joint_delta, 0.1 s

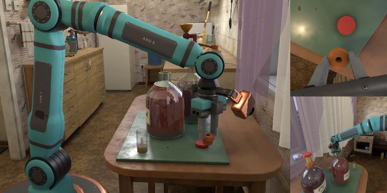R joints -3 4 108 0 68 40, 676 29 86, 0 0 -100, 61 79 0, 41. Camera 762 -828 442, -31 91 -26, 95 32 -3

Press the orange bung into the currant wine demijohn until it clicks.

R484469467500565516490
